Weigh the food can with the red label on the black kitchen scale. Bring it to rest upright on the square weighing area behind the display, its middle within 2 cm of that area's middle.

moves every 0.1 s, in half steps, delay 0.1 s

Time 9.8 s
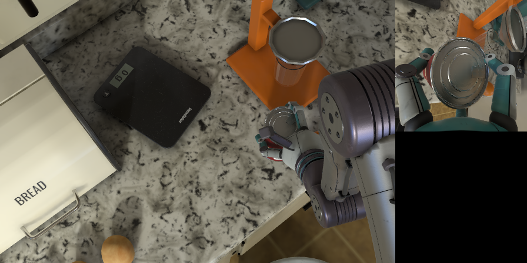C570 R530699326480562576589479540073t500446623i531518622m465520623e538609296

R485496506500496500500t499528498i489488497m522474489
R468494515500492500500t499528498i489488497m521474489
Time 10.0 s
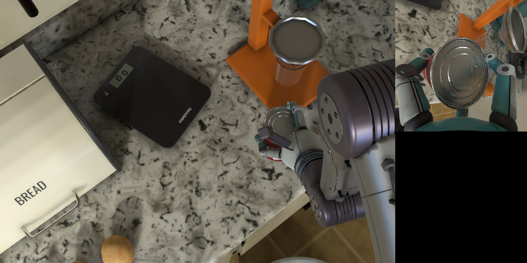C570 R530699327480562576589480540073t500446623i531518622m465520623e538609295

R451492521500488500500t499528498i489488497m522474489
R434492530500484500500t499528498i490488497m521474489
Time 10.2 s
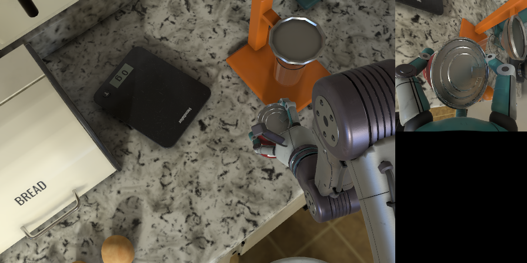C570 R526698329478562575588479543073t500446622i531518622m466520623e536608295

R418492536500480498500t499528498i490487497m521474489
R409492540498480498500t499528498i490487497m521474489
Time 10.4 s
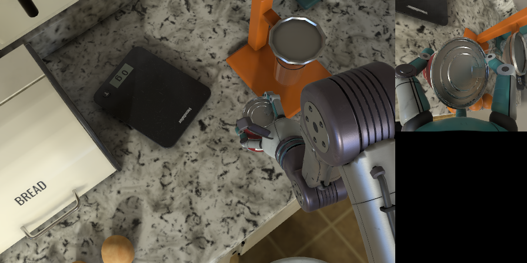C570 R519698332474562574585479548073t500446622i531518622m466520623e533607293

R405492540498480500500t499528499i490487498m521474490
R403494541500482500500t499528499i490487498m521474490
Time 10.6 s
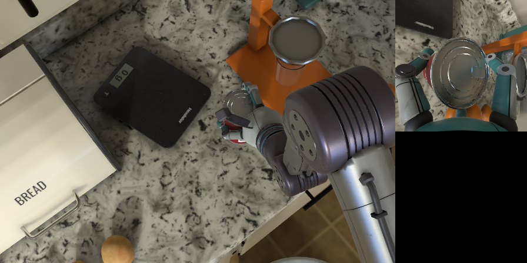C570 R509698337469563572581478554073t500446622i531518622m466520623e530606291

R405496540500482500500t499528499i491487498m522474490
R405498540500484500500t499528498i491486497m522475490
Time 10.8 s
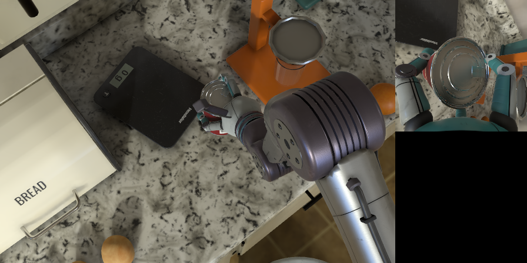C570 R499697341465563570578478559073t500446623i531518622m466520623e526607290

R405500540500486500500t499528498i491486497m522475490
R405506538500486500500t499528498i491486497m522475490
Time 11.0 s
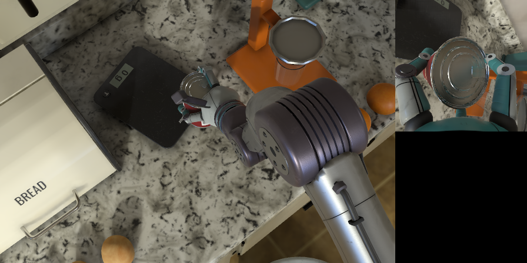C570 R489698346462563568574478563073t500446622i531518622m466520623e522609289

R407510538500486500500t499528499i492486498m522475490
R416514533500488500500t499528499i492486498m522475490
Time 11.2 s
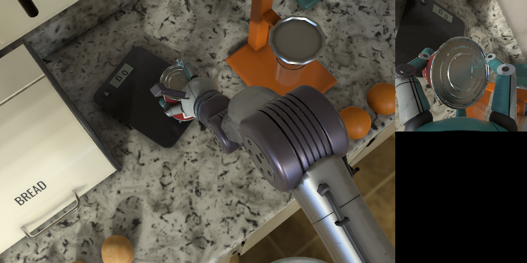C570 R479699351459563566571477566073t500446622i531518622m466520623e519613289

R431520526500492500500t499528499i492486498m522475490
R452524517500494502500t499528498i492485497m522475490
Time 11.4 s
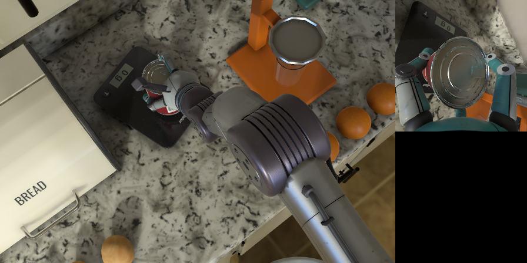C570 R471701354457563564569477569073t500446623i531518622m466520623e516618289

R475522508t499528498i492485497m522475490
R490520501t499528498i493485497m522475490
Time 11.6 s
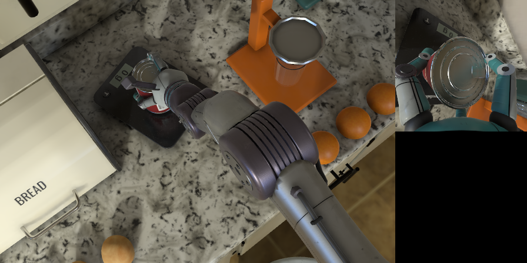C570 R466703356456563563568477570073t500446623i531518622m466520623e514624289

R498518498t499528499i493485498m522475490
R500512498t499528499i493485498m522475490
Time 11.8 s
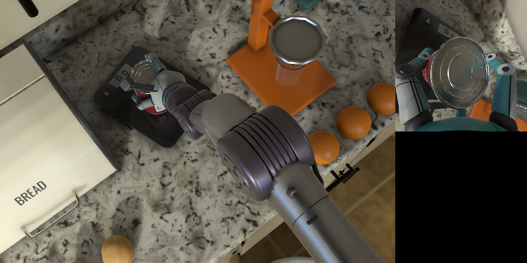C570 R465706357455563564568477570073t500446622i531518622m466520623e513627289

R502510498t499528499i493484498m522476490
Rt499528498i493484497m522476490
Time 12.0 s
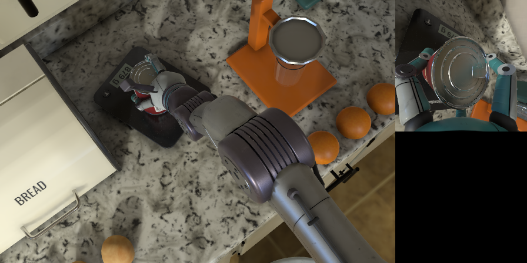C570 R465706356455563564568478570073t500446622i532518622m466520622e513628289

Rt499528498i493484497m522476490
Rt499528498i493484497m522476490
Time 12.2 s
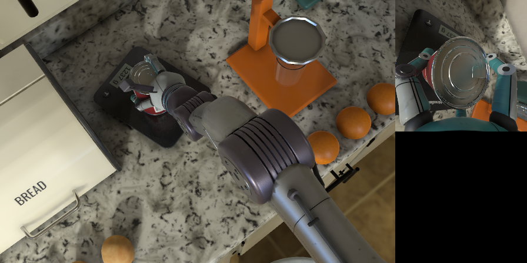C570 R465706356455563563568478570073t500446622i532518622m466520622e513629289

R506510501t499514501i495494500m513489497
Rt500500501i500500501m500500501
